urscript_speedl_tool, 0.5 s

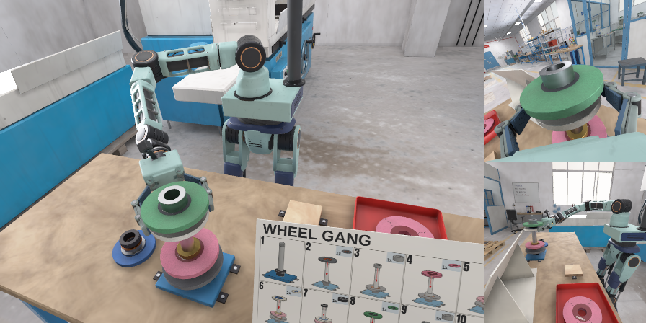R -176 446 422, 39 19 -90, -92 1 -40, 128. Base. Camera 662, -6 59 81, 100 9 0

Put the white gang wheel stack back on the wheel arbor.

speedl(in_tool([-0.084, -0.001, 0.016, 0.00, 0.00, 0.00]), a=5)
rq_move(35)
set_base([0.000, 0.000, 0.000])
